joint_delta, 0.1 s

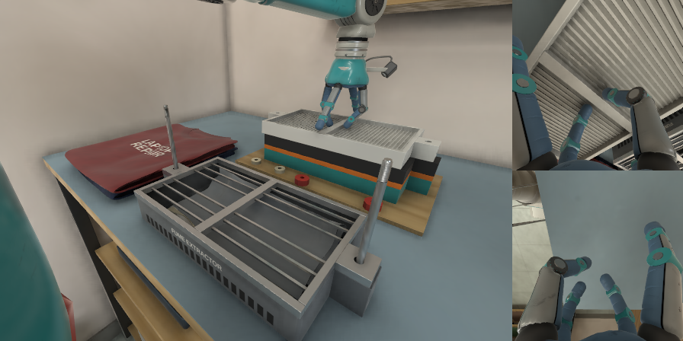R joints 86 44 -59 110 97 -101 121, 398 -115 229, 0 0 -100, 80 -61 0, 20, tips 0 -20 123, 75 0 122, 0 14 124, -32 0 123. L joints 84 41 -81 43 -83 84 -66, 623 317 110, -1 0 -100, 10 -99 0, 23, tips 0 17 122, 96 0 108, 0 -20 127, -95 0 110. Torso joints 428. Base. Head 47 27. Camera 139 67 250, 61 65 -45, 73 -68 0

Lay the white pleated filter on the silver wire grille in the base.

R500500500501500500500501t500500500i500500500m500500500r500500500 L506503502502502507501506t500500500i500500500m500493501r498500498 B500500500 E499500
